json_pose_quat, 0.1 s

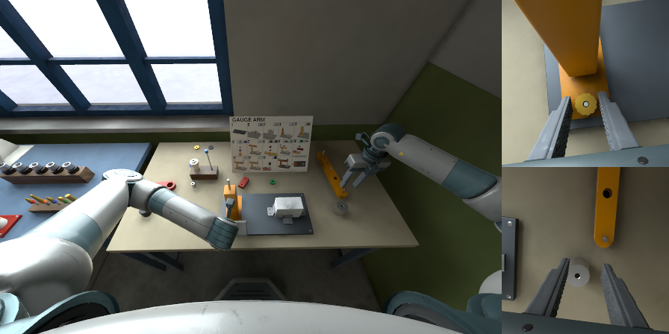R 532 -421 141, 0 0 -100, 2 -100 0, 46. L 398 76 36, 43 0 -90, 2 -100 1, 38. Base. Head 0 50. Camera 132 -2 736, 64 0 -77, 0 -100 0
{"right": {"position": [0.532, -0.421, 0.141], "rotation": [0.001, 1.000, 0.009, -0.001], "gripper": 0.046}, "left": {"position": [0.398, 0.076, 0.036], "rotation": [0.001, 0.975, 0.013, 0.220], "gripper": 0.038}, "base": [0.000, 0.000, 0.000], "head": [0.001, 0.871]}

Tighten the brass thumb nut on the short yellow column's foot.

{"left": {"position": [0.398, 0.077, 0.036], "rotation": [0.008, 0.975, -0.021, 0.220], "gripper": 0.000}, "head": [0.000, 0.871]}
